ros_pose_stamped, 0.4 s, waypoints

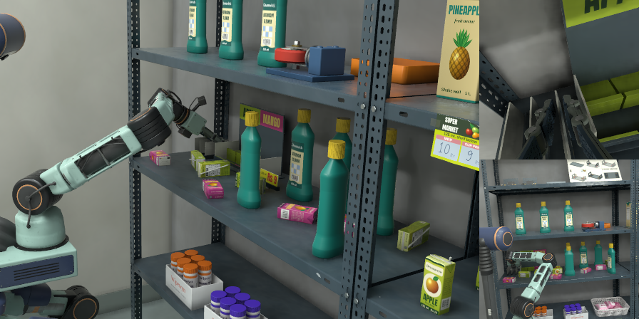R 687 134 50, 82 0 -57, 1 -100 1, 17. Base. Camera -351 -1632 532, 52 82 -25, 85 -53 3
pose: {position: {x: 0.6868, y: 0.1342, z: 0.0496}, orientation: {x: 0.887, y: 0.005, z: 0.461, w: 0.001}}
gripper: {position: 0.0165}
base: {forward: 0.0000, left: 0.0000, turn_left: 0.000}

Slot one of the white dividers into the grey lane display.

pose: {position: {x: 0.6866, y: 0.1345, z: 0.0495}, orientation: {x: 0.887, y: 0.005, z: 0.461, w: 0.000}}
gripper: {position: 0.0000}
